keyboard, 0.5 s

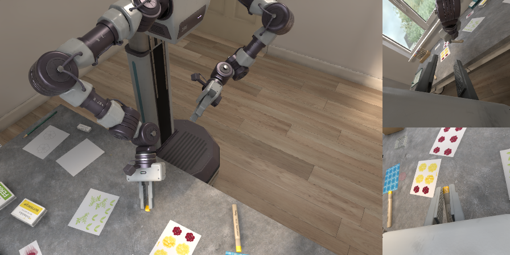R -135 820 426, 5 65 -76, -98 19 10, 14. L 9 719 713, -45 15 -88, -36 87 34, 36. Camera 871, 0 73 68, 100 1 0

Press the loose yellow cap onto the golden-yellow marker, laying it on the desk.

R> a11 f39 s11 k2 q1 j9 x14
